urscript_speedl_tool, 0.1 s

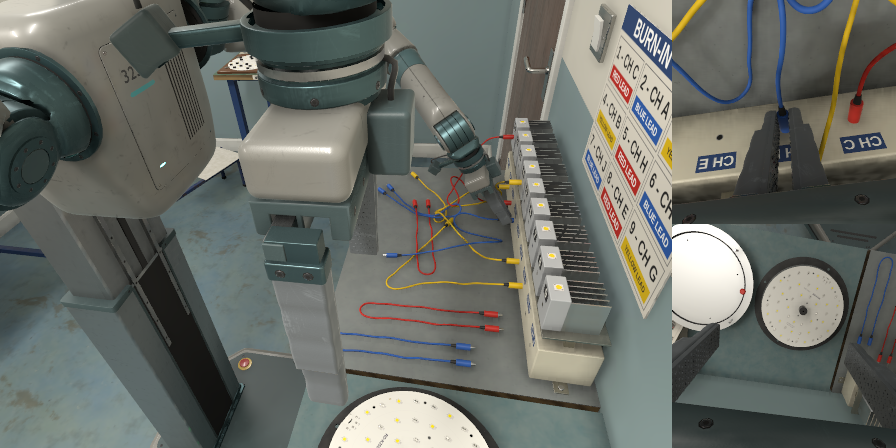R -14 246 215, 0 100 0, 21 0 98, 128. L 346 670 821, 51 85 -11, 23 0 97, 11. Base. Camera 720, -6 62 78, 100 9 0

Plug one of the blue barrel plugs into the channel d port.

speedl(in_tool([-0.006, 0.001, 0.002, 0.00, 0.00, 0.00]), a=5) # right
rq_move(0) # right
speedl(in_tool([0.005, -0.006, -0.001, 0.00, 0.00, 0.00]), a=5) # left
rq_move(255) # left
set_base([0.000, 0.000, 0.00])
